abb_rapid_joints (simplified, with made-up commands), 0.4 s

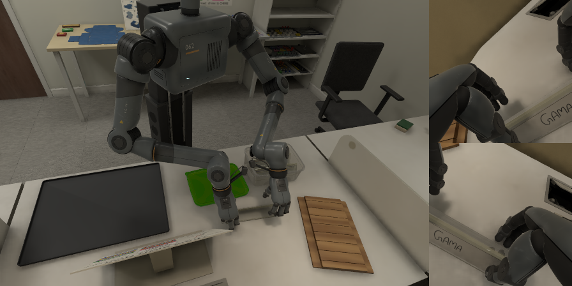R joints 3 27 -36 104 7 -73 78, 486 -155 33, -13 32 -94, 82 -49 -29, 42, tips 17 17 124, 26 76 125, 6 76 124, -13 40 67. L joints 41 25 -69 83 23 -49 45, 576 -36 60, -2 1 -100, -86 51 3, 55, tips 18 9 123, 25 -63 125, 6 -63 125, -14 -63 121. Torso joints 727. Base. Camera 737 -553 814, -50 54 -68, 68 73 7
T_ROB_R: MoveAbsJ [2.7,27.5,-36.5,104.1,6.6,-73.2,78.5], v10, fine, tool0;
T_ROB_R: g_MoveTo 42.3;
T_ROB_R: Set_thumb [17.0,17.3,123.7];
T_ROB_R: Set_index [26.2,76.1,125.0];
T_ROB_R: Set_middle [5.6,76.2,124.4];
T_ROB_R: Set_ring [-13.1,40.1,66.7];
T_ROB_L: MoveAbsJ [41.1,24.8,-68.9,83.0,23.3,-49.4,44.8], v10, fine, tool0;
T_ROB_L: g_MoveTo 55.3;
T_ROB_L: Set_thumb [17.7,8.8,123.3];
T_ROB_L: Set_index [25.0,-63.2,125.2];
T_ROB_L: Set_middle [5.6,-62.8,125.1];
T_ROB_L: Set_ring [-14.0,-62.8,121.2];
Set_torso [726.7];
Set_base [0.0,0.0,0.0];

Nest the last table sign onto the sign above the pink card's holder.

T_ROB_R: g_MoveTo 29.8;
T_ROB_R: Set_thumb [17.0,23.7,123.8];
T_ROB_R: Set_index [25.0,67.4,125.1];
T_ROB_R: Set_middle [5.6,70.1,124.4];
T_ROB_R: Set_ring [-13.3,40.1,66.2];
T_ROB_L: g_MoveTo 59.4;
T_ROB_L: Set_thumb [17.1,14.8,121.0];
T_ROB_L: Set_index [25.2,-61.6,124.7];
T_ROB_L: Set_middle [5.6,-62.6,125.1];
T_ROB_L: Set_ring [-14.1,-61.8,121.1];
